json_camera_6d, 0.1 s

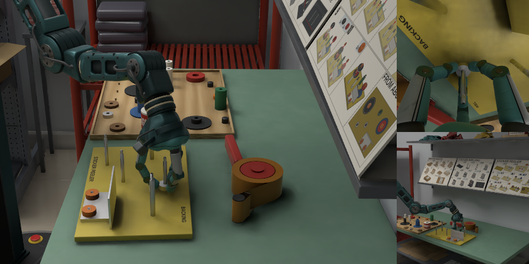R -69 104 1268, 0 90 44, -54 -38 75, 23, tips 0 -19 152, 17 10 152, -17 10 152. Base. Camera 688, 1 -90 -44
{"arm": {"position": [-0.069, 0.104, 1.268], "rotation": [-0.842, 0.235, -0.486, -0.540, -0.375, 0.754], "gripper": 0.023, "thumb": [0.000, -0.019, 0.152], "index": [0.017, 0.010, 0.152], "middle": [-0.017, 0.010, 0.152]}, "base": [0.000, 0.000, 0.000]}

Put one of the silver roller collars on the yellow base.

{"arm": {"position": [-0.068, 0.108, 1.270], "rotation": [-0.842, 0.236, -0.485, -0.540, -0.373, 0.755], "gripper": 0.008, "thumb": [0.000, -0.013, 0.149], "index": [0.010, 0.005, 0.148], "middle": [-0.010, 0.006, 0.149]}, "base": [0.000, 0.000, 0.000]}
